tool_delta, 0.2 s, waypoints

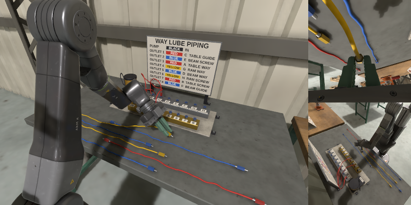R 57 473 519, 61 70 -36, 63 -16 76, 13. Base. Camera 1356, 0 53 85, 100 0 0

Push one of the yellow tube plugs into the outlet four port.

R496511483504510514487 B500500500
